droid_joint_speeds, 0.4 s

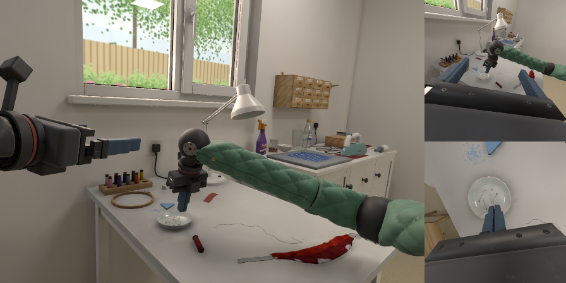R joints 63 42 -52 93 -121 98 42, 901 -299 57, 24 -2 -97, -6 -100 0, 1. L joints 49 32 -34 124 -113 46 -2, 724 -14 311, 44 -89 -7, -90 -43 -9, 110. Torso joints 484. Camera 281 130 380, 75 -64 -16, -65 -76 6

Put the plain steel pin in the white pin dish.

[0.00, -0.02, -0.01, -0.02, -0.01, -0.01, 0.00, 1.00, 0.00, 0.00, 0.00, 0.00, 0.00, 0.00, 0.00, 0.00, 0.000]
